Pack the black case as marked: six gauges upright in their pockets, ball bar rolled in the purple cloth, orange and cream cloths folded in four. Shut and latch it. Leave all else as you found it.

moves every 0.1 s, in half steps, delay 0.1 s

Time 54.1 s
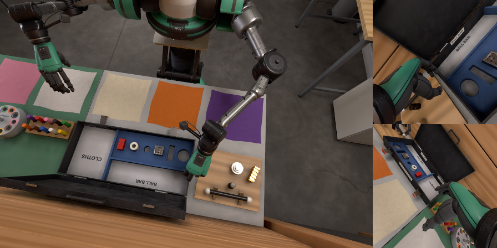C569 R389655358500600499527499404096t515488623i521606624m504606625r487607622l472604602e370652451 L512692275500600500546500589036t515478624i524427625m506427625r490460566l478461559e581645361

L595500464500494500500t500494499i499503499m500502499
L595500464t499500500i501500500m501500500
L593498464498496500500t500501500i501500500e516492506
L591504466498496500500i500499501m500499501
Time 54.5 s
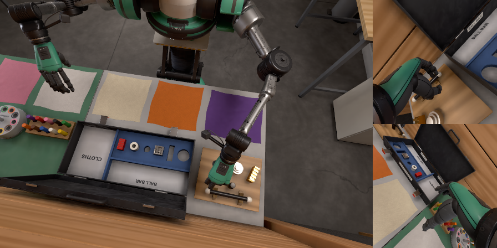C569 R389655358500600499527499404096t515488623i521606624m504606625r487607622l472604602e370652450 L531692268500600500543500590031t515475624i524429625m507429625r490460566l478461559e584645363

L575514472
L555528477t500501500
L544534481
L540532483
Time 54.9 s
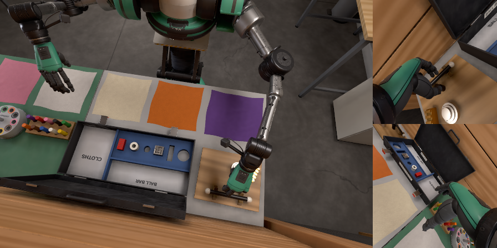C569 R389655358500600499527499404096t515488623i521606624m504606625r487607622l472604602e370652450 L545696262499600500542501591034t515477624i523428626m506428626r490460566l478461559e584646363

L526520491
hold
L500498500
hold
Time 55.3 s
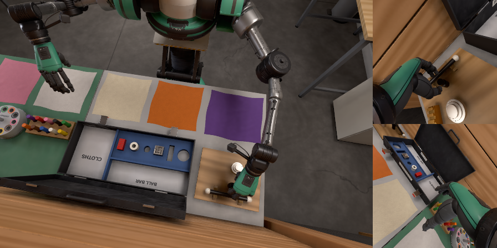C569 R389655358500600499527499404096t515488623i521606624m504606625r487607622l472604602e370652450 L550700260499600500542501591034t515478624i523428626m506428626r490460566l478461559e583647363

hold
L498502500
L500506500502498498500
L500510500
L500512498
